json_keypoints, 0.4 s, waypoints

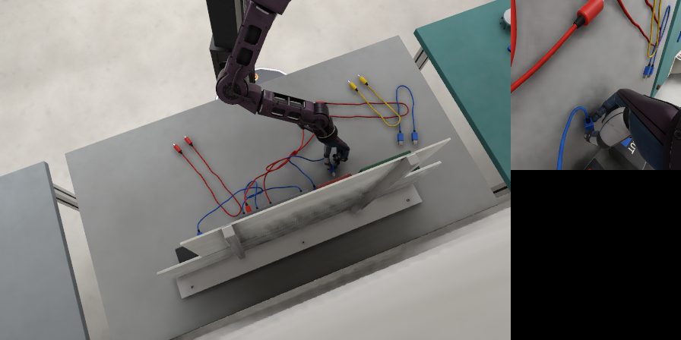R 300 -463 867, 7 -77 -63, 77 45 -46, 8, tips 12 25 104, 13 54 105, 5 36 63, -8 34 56, -17 33 50. Base. Camera 137 -883 2058, -6 29 -95, 99 16 -2
{"arm": {"points": [291.4, -369.9, 942.3, 289.4, -468.8, 872.9, 310.7, -456.4, 860.2], "thumb": [12.1, 24.8, 104.0], "index": [12.7, 53.6, 105.3], "middle": [5.4, 36.5, 62.7], "ring": [-8.2, 33.6, 55.8], "little": [-17.4, 33.1, 49.8]}, "base": [0.0, 0.0, 0.000]}

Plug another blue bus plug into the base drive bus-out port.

{"arm": {"points": [284.8, -373.5, 943.0, 284.7, -471.3, 872.1, 306.1, -458.8, 860.2], "thumb": [12.8, 25.1, 103.9], "index": [13.1, 54.5, 105.5], "middle": [5.3, 36.3, 62.4], "ring": [-8.2, 33.5, 55.6], "little": [-17.9, 33.3, 50.2]}, "base": [0.1, -0.2, 0.000]}
